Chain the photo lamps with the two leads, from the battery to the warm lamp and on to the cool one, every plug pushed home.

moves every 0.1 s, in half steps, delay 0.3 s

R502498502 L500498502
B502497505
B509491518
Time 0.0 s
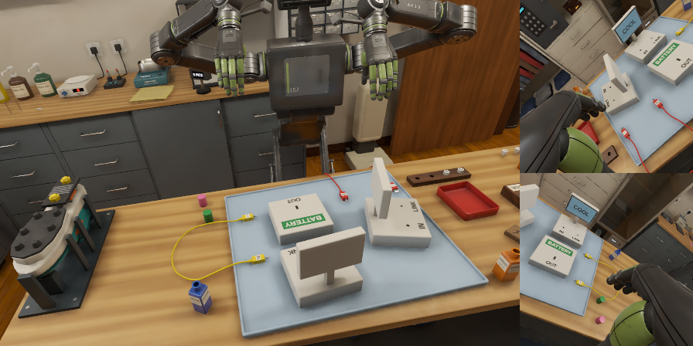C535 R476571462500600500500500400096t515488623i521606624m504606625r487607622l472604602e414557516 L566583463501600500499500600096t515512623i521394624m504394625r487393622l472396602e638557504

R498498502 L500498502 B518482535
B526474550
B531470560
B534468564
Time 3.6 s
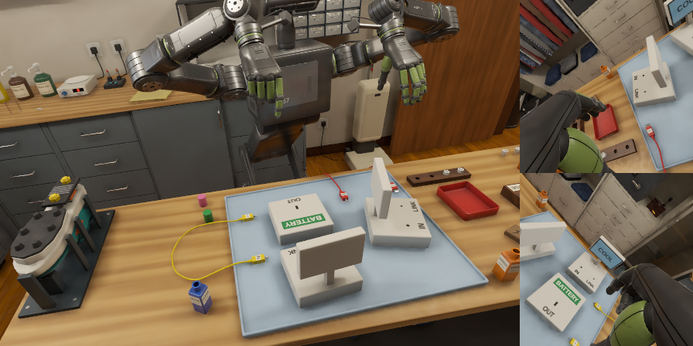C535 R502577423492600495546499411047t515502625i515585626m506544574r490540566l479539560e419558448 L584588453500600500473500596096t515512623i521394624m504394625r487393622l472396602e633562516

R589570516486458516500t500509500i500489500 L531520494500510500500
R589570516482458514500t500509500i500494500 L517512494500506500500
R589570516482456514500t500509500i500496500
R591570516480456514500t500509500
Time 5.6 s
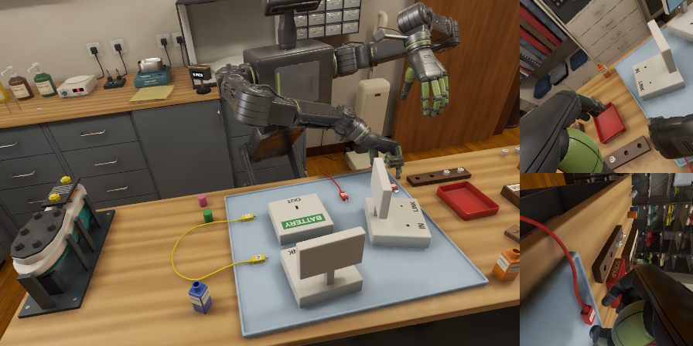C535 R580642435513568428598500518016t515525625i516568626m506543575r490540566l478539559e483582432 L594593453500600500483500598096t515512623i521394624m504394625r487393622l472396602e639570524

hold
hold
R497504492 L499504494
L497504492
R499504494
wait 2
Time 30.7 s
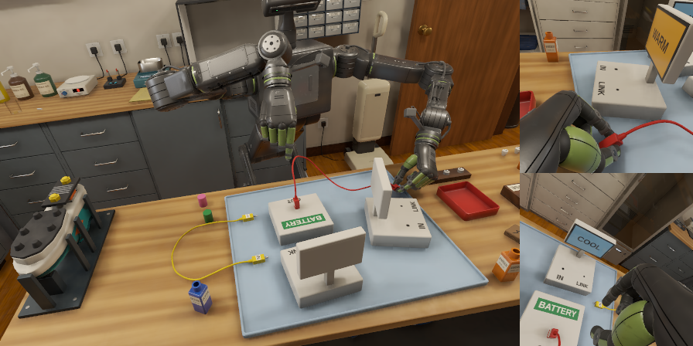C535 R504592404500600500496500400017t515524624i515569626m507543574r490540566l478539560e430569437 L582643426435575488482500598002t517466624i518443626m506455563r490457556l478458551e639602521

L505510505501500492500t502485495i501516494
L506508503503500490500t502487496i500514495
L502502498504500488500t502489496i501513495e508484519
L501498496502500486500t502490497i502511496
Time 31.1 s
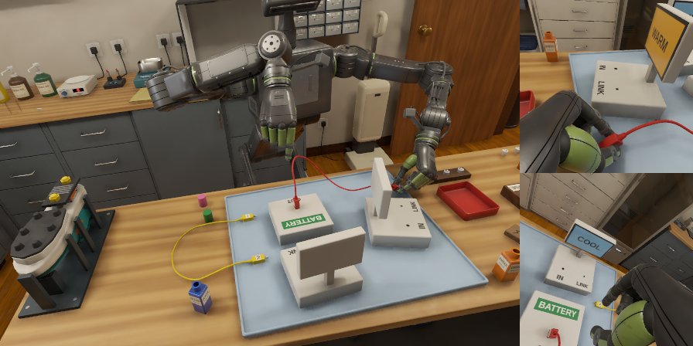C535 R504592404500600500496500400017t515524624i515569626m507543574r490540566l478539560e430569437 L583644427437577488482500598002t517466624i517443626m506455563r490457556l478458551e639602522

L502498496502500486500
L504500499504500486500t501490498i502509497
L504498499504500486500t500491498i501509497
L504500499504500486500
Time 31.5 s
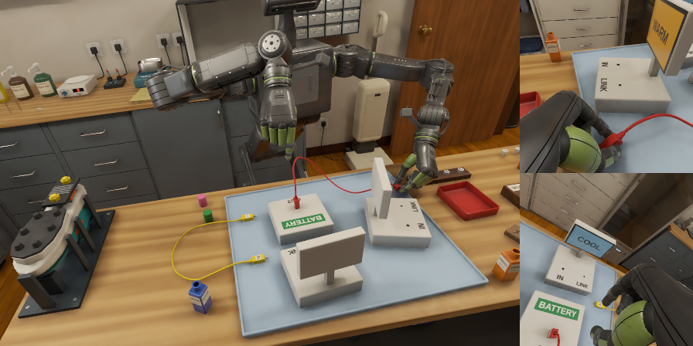C535 R504592404500600500496500400017t515524624i515569626m507543574r490540566l478539560e430569437 L584644427445583490482500598003t518466624i516443626m506455563r490457556l478458551e639600520

L504500497502500486500t499491497r500500501
L504500497502502488500
L504502499504500488500t498491497m500500501l501500501
L504502497504500486500
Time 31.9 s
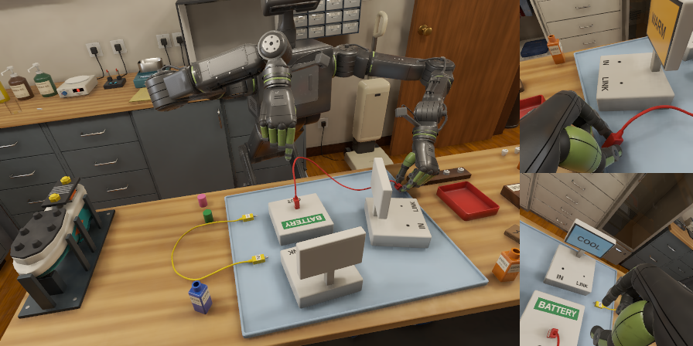C535 R504592404500600500496500400017t515524624i515569626m507543574r490540566l478539560e430569437 L585643427452588491482500598003t518467625i516443626m506455563r490457556l478458551e639598519

L504502497502500486500
L504504497502500486500t498492498
L504504499504500486500
L504504499504500488500
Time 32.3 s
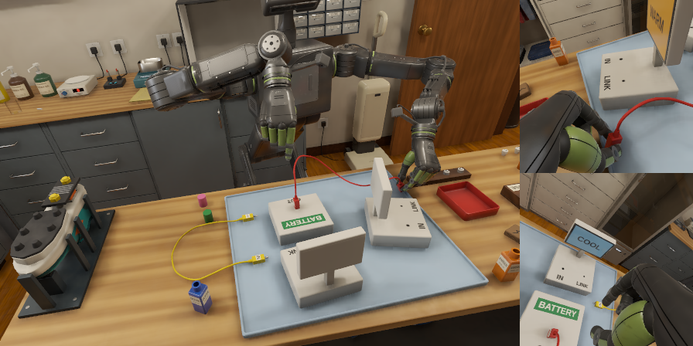C535 R504592404500600500496500400017t515524624i515569626m507543574r490540566l478539560e430569437 L587643427461592493482500598003t518467625i516443626m506455564r490457557l478458552e638597517

L502506498501500490500
L500506498501500494500
hold
L501506496
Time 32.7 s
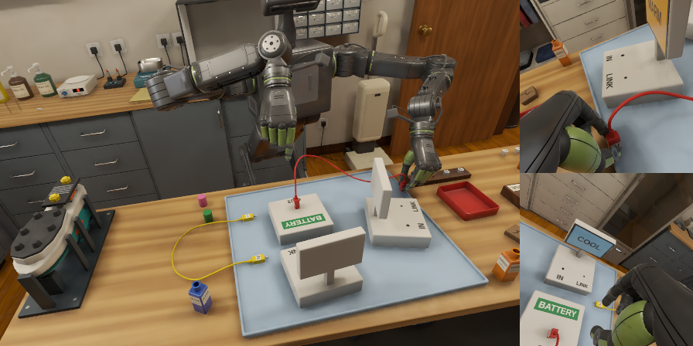C535 R504592404500600500496500400017t515524624i515569626m507543574r490540566l478539560e430569437 L588643428470595494482500598003t517467625i516444626m506455564r490457557l478458552e638596516

hold
hold
Lt497491497m500501500
Lt498487496i502511496m500501501r500500501l500501501
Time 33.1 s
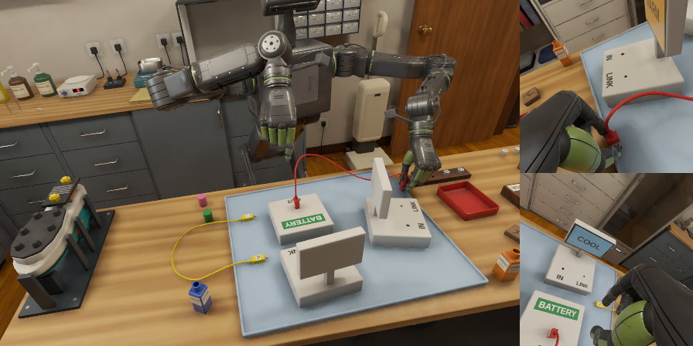C535 R504592404500600500496500400017t515524624i515569626m507543574r490540566l478539560e430569437 L588643428471596494482500598003t517467625i516444626m506455564r490457557l478458552e638595515

Lt499479492i504519492
L499502496t500473489i505526488
L495484491m500500499r500500499l500499499e511484524
L490462483500496502500t505475490e506478513
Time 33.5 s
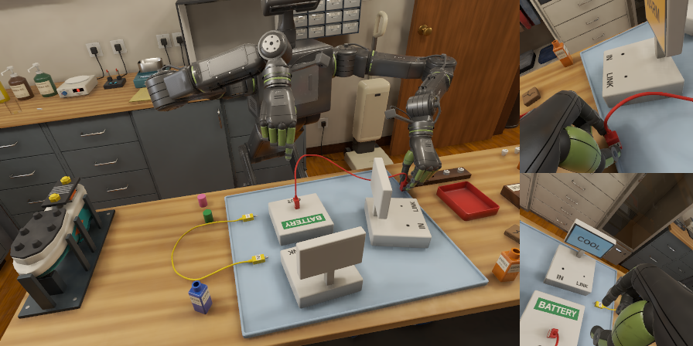C535 R504592404500600500496500400017t515524624i515569626m507543574r490540566l478539560e430569437 L588643428471596494482500598002t516466624i518444626m506456565r490457558l478459552e638595515

L485434462498486504500m500499498e499470494
L479416441495478505500t510474489r500499499
L475414428491472505500
L472422424485468504500
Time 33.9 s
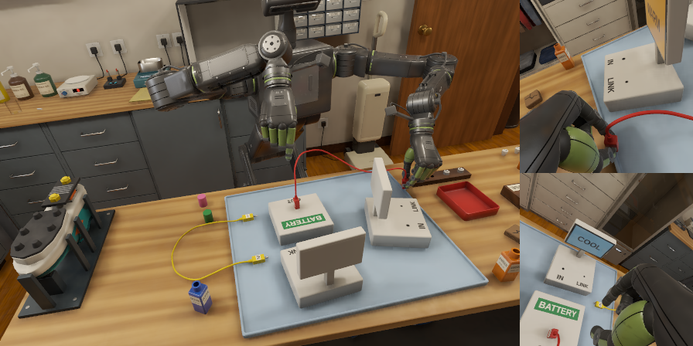C535 R504592404500600500496500400017t515524624i515569626m507543574r490540566l478539560e430569437 L587637426470595494479500598000t510465624i517444626m506456564r490457557l478458552e637591512

L470444421479466505500
L470472421479466505500
L470514419481468506500
L472548420483472508500e472528464
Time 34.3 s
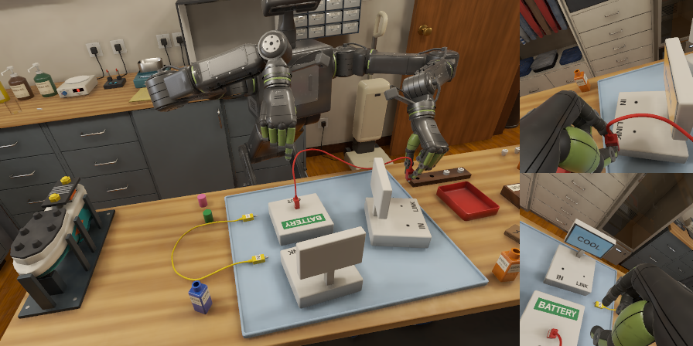C535 R504592404500600500496500400017t515524624i515569626m507543574r490540566l478539560e430569437 L581618408470592475455509589001t513465624i516444626m506455563r490457556l478458551e629586499

L479564431489478509500
L485564448493484507500t508474489
L490550468496490503500
L496534483498494502500
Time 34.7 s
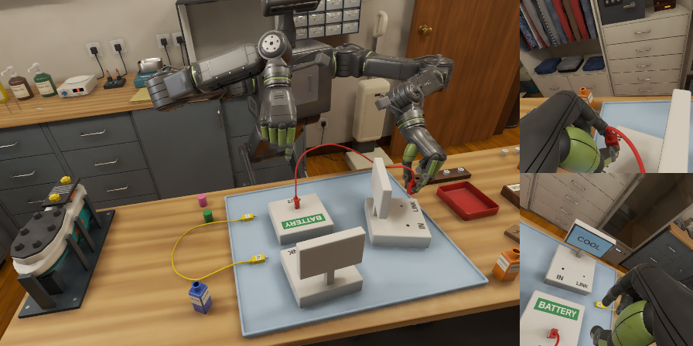C535 R504592404500600500496500400017t515524624i515569626m507543574r490540566l478539560e430569437 L575624391472587459437515576001t513465624i516444626m506455563r490457556l478458551e619592487

L499518492
hold
hold
hold
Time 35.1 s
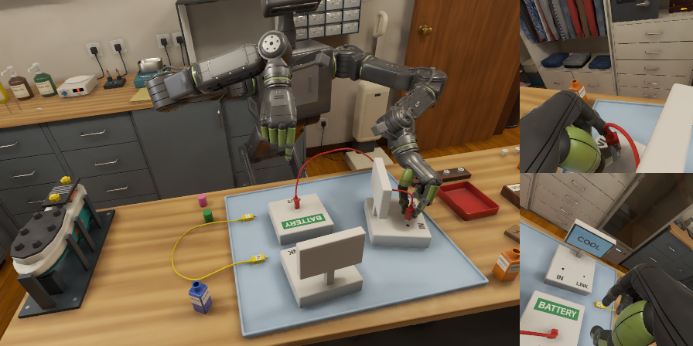C535 R504592404500600500496500400017t515524624i515569626m507543574r490540566l478539560e430569437 L574631387472585455432516572001t517466624i516444626m506455563r490457556l478458551e616597484

hold
hold
L501504494t503474489
hold
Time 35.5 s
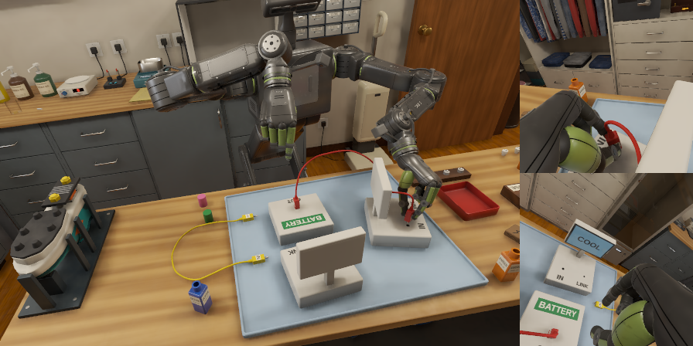C535 R504592404500600500496500400017t515524624i515569626m507543574r490540566l478539560e430569437 L574631387472585455433516572001t518466624i516444626m506455563r490457556l478458551e616597484

hold
hold
L499502496502500496500
L497502494505500495500t502473489
L497504494505500495500
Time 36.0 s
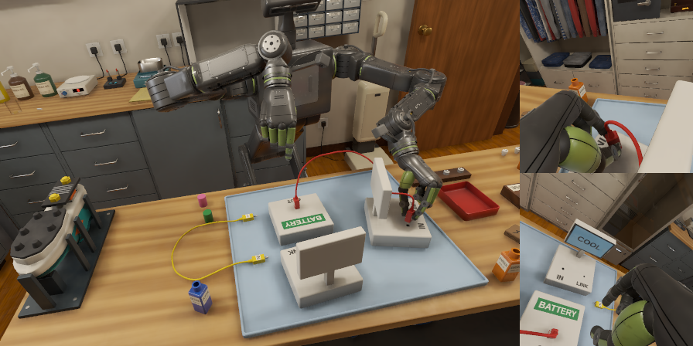C535 R504592404500600500496500400017t515524624i515569626m507543574r490540566l478539560e430569437 L575631387472585455433516572001t518466624i516444626m506455563r490457556l478458551e616597484

L499506494507500495500
L499504492507500493500
L499504492507500493500
L499508494
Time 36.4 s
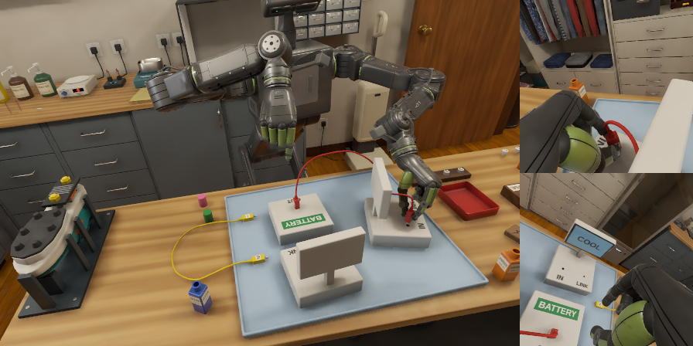C535 R504592404500600500496500400017t515524624i515569626m507543574r490540566l478539560e430569437 L574632387476588459433516573001t517466624i516444626m506455563r490457556l478458551e614596483

L499510496502500498500
L499510496
L499508496t502474489
hold
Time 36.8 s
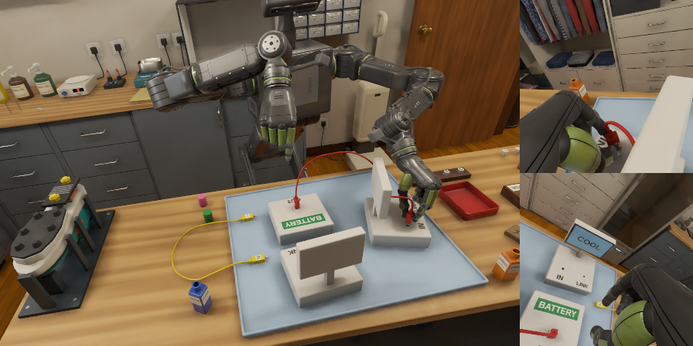C535 R504592404500600500496500400017t515524624i515569626m507543574r490540566l478539560e430569437 L574633386479590462434515573001t517466624i516444626m506455563r490457556l478458551e612595482

hold
L501510496t502472488i505527487
L501514496
L501520496t502471487i505528486
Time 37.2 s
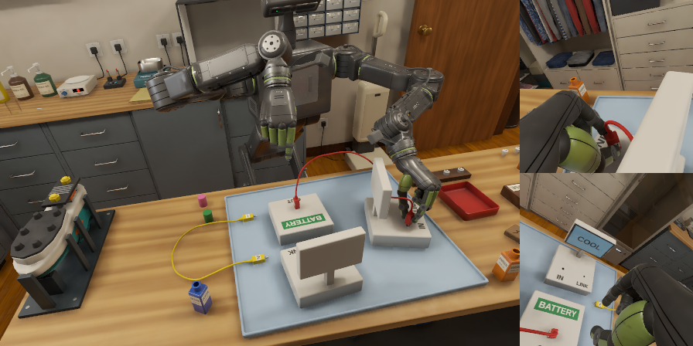C535 R504592404500600500496500400017t515524624i515569626m507543574r490540566l478539560e430569437 L574633386479590462434516573001t517466624i516444626m506455563r490457556l478458551e612595482

L501524496
L501528496t502472488
L501534496e520504517
L502538496
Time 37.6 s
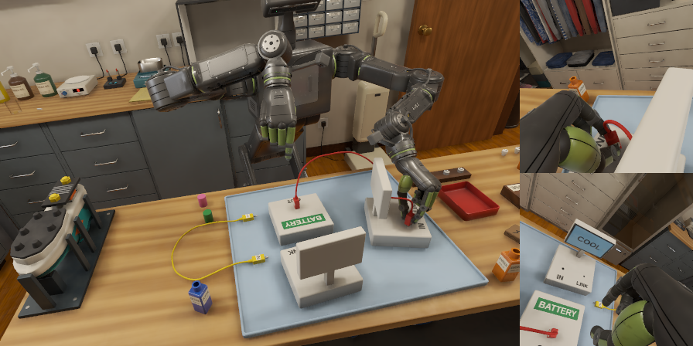C535 R504592404500600500496500400017t515524624i515569626m507543574r490540566l478539560e430569437 L575634387478590461434516573001t517465624i517444626m506455563r490457556l478458551e613596482

L501540496
Li505529485
hold
hold
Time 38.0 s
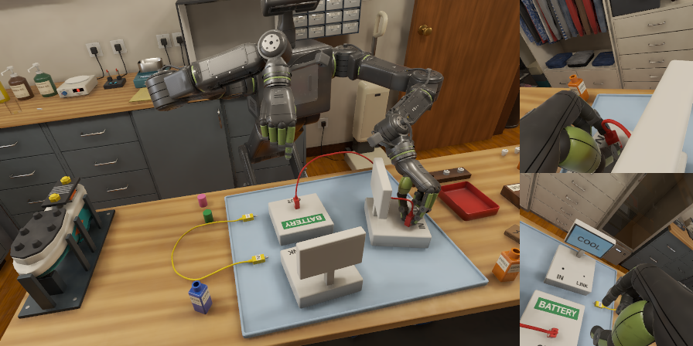C535 R504592404500600500496500400017t515524624i515569626m507543574r490540566l478539560e430569437 L575636387478589460434517573001t518465624i517444626m506455563r490457556l478458551e613597482

R500506498502498500500 L502520496t500486495i502516494
R502514502502496500500 L502508496t500499500i501500500
R505546505502496500500 L501506496t500502500i500498500
R511580507 L500504498t500503500i500496500
R515606506500498500500 L504492502t499509499i499488499m500500502r500501502l500500501
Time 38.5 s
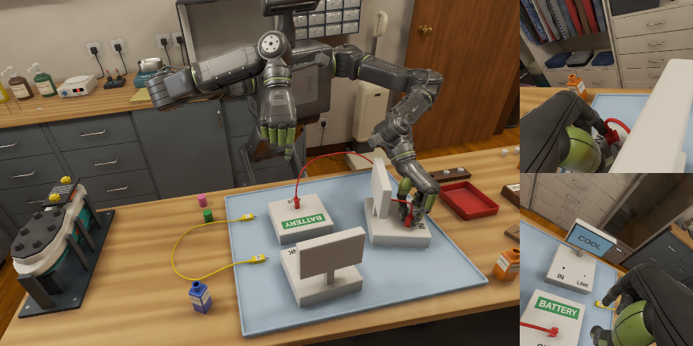C535 R504593405500600500497500400017t515524624i515569626m507543574r490540566l478539560e430569437 L575635387478590461434516573002t518466624i516443626m506455563r490457556l478458551e613596482

R515616506 L509472509t498512500i499487499m500502506r500503504l501503503
R511606506500498498500 L517446524504500497500t498506500i499492499m500501504r500501503l500501503
R508586503 L527430542507498495500t498501500i499498500m500501507r500503504l501502505e549452543
R504562501 L535428557511498495500t499498500m500500506r500502504e559444556
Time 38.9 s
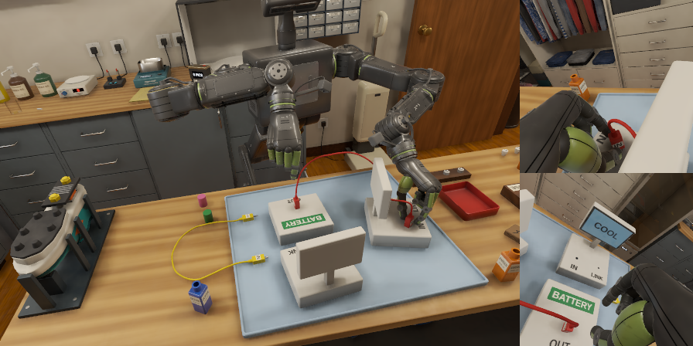C535 R507614406499600500499500400017t515524624i515569626m507543574r490540566l478539560e430578435 L576633388479590462434516573016t517475624i516433625m506455565r490458558l478459553e614595483

R502540498500498500500 L540434566515498494500l501501504
R501522496 L541438570517498492500i500501500r500500502
L541446576519496490500m500500502r500500502
L536444579522496489500l500500501
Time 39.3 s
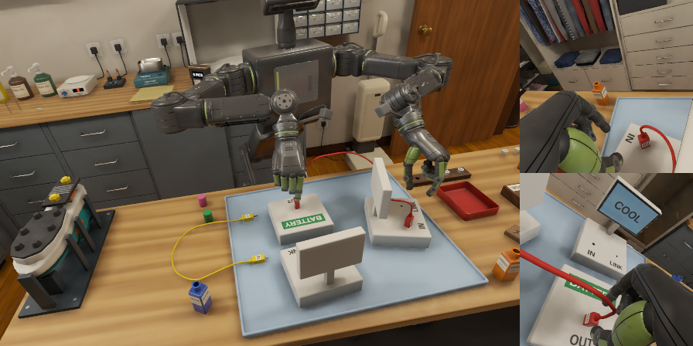C535 R509628407500600500501500400017t515524624i515569626m507543574r490540566l478539560e430583435 L585615403484594469433513573017t515476624i515430625m506456573r490461563l479461558e622584490

L532446581524498489500r500499501
L530448579524500489500r500499501e532460563
L527450574524500489500e528460562
L522456565522500489500
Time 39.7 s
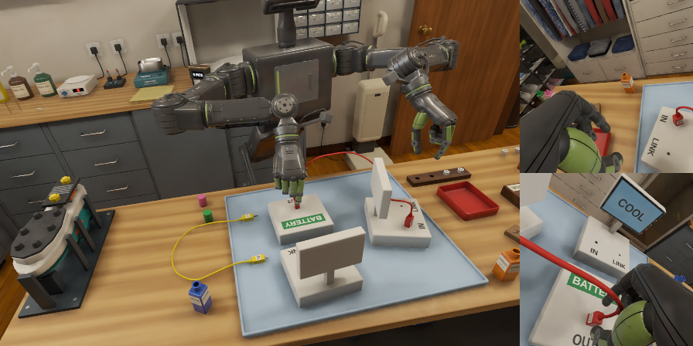C535 R509629407500600500501500400017t515524624i515569626m507543574r490540566l478539560e430584435 L592605420491598482432508573017t515475624i515431625m506457574r490461565l478461559e628576499

L516462550519502492500
L510476534513502496500
L506486517508500497500
L501494506
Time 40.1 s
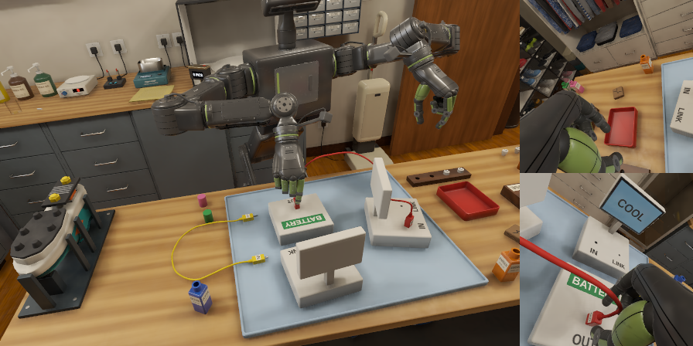C535 R509628407500600500500500400017t515524624i515569626m507543574r490540566l478539560e430585435 L598594437499600497433501574017t515475624i515431625m506457574r490460566l478461559e630568506

L500500498502500498500
hold
hold
R498504498t500504501i500494500
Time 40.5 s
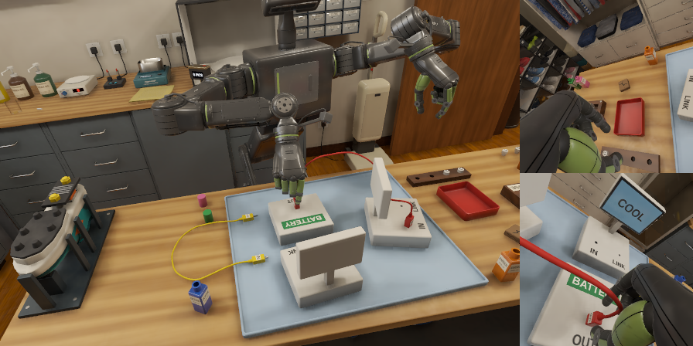C535 R509629407500600500500500400017t515524624i515569626m507543574r490540566l478539560e430585435 L598593439500600500433500574017t515475624i515431625m506457574r490460566l478461559e630567507

R498504500
Rt500504500i500493500
Rt500506500i501493500
Rt500506500i501493500
Ri501493500
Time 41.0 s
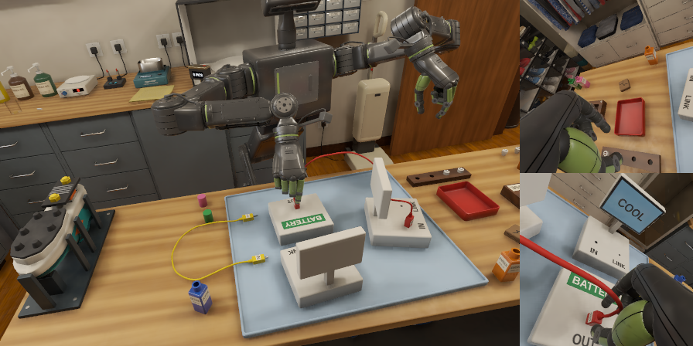C535 R509629407500600500501500400011t515527625i515564626m507543574r490540566l478539560e429585435 L598593439500600500433500574017t515475624i515431625m506457574r490460566l478461559e630567507

Rt500506500i501493500
Rt500506500
Rt500506499i500499499
Ri501494498
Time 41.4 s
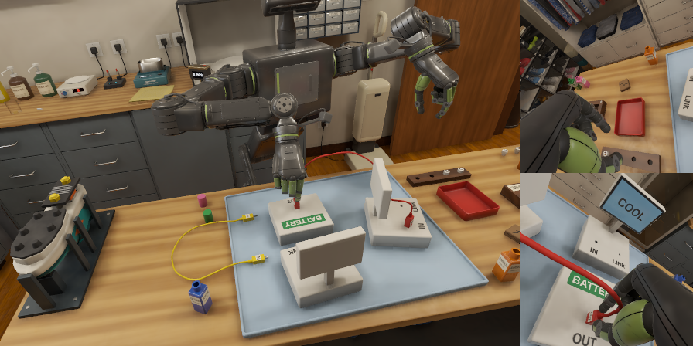C535 R509629407500600500500500400000t515534625i516556626m507543574r490540566l478539560e429585435 L598593439500600500433500574017t515475624i515431625m506457574r490460566l478461559e630567507

Rt501511496i502486495m500500498r500500499l501501498
Rt502516494i503480493m500500497r500500497
R499510496t502519493i504478492m500500497l501501497
R499514496m500500497r500500497
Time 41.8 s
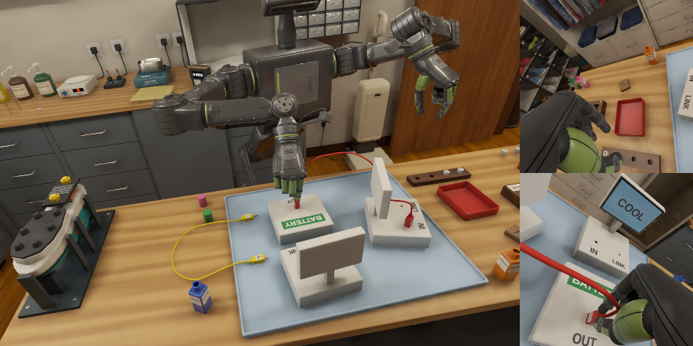C535 R509629407500600500500500400000t515537625i516555626m507543574r490540566l478539560e429585435 L598593439500600500433500574017t515475624i515431625m506457574r490460566l478461559e630567507

R496520498m500500497r500500497l501500498
R494526499m500500497l501500498
Rm500500497r500500497l500500498
hold
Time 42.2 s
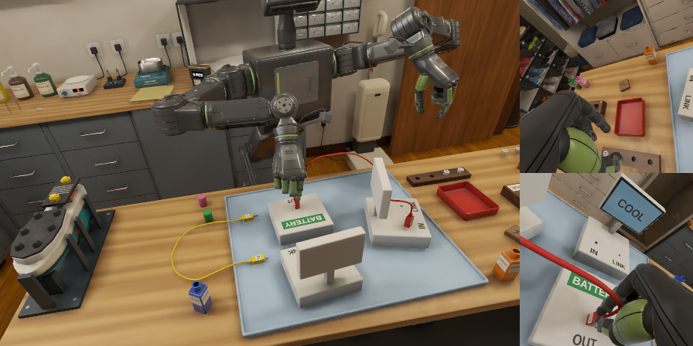C535 R509629407500600499501499400000t513537624i516552626m507543570r490540562l479540557e429585435 L598593439500600500433500574017t515475624i515431625m506457574r490460566l478461559e630567507

Rm500500497r500501497l500500498
hold
Rm500501497r500501498l500501498
hold
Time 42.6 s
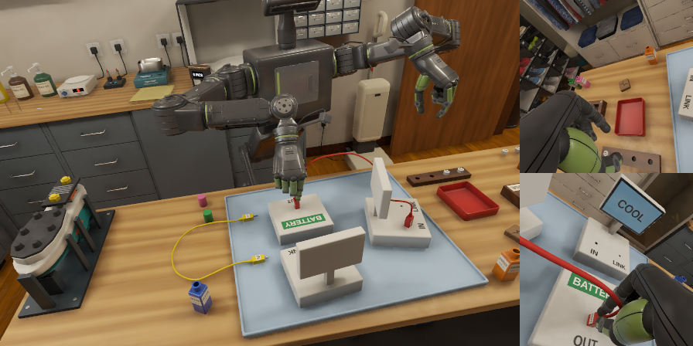C535 R509629407501600499501499400000t513538624i517552626m507543566r490540559l479540554e429585435 L598593439500600500433500574017t515475624i515431625m506457574r490460566l478461559e630567506

Rr500501499
R494514499t504511496i502489496m500500502r500500501l501500501
R494506499t503498499i500505499m500500506r500500502l500500502
R494504499t502488500i498519501r500499506l500498506
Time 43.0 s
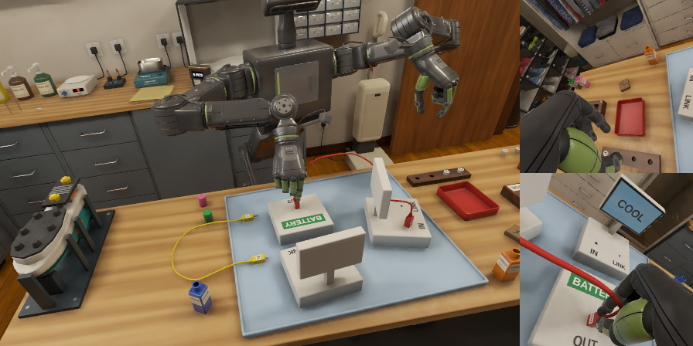C535 R509629407501600499501499400000t513538624i517552626m507544563r490541557l478541552e429585435 L598593439500600500433500574017t515475624i515431625m506457574r490460566l478461559e630567506

R494502499t502487500i499517499m499500506l500499504
R490490499t500489501i498514499 L498500498
R482482496500500498500t500496500i499504499r500500502l501500502
R453490492501498496500i499500500m500500502r500500502
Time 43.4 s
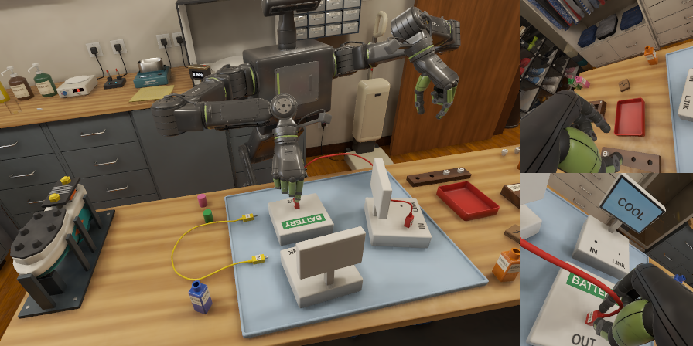C535 R508629407500600500500500400011t515529624i515566626m507544570r490540562l478539557e429585435 L598593439500600500433500575017t515475624i515431625m506457574r490460566l478461559e630567506

R421506488501494496500m500500502r500500502
R399524483499492494500i500498500m500500502r500500502l500500501
R394538480499494494500m500500502
R398542475499494494500
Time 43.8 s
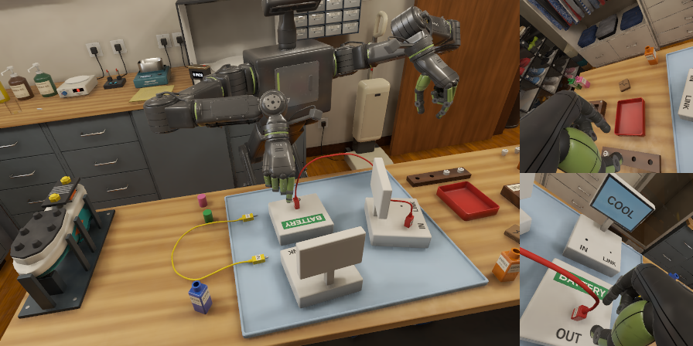C535 R498627406502600500502500400017t515525624i515570625m506544573r490540565l479539559e418585441 L599593439500600500433500574017t515475624i515431625m506457574r490460566l478461559e630567507

R411538468499492492500
R437526458499492490500
R465508447499494490500
R501488430500494488500e510488487 Le515502526
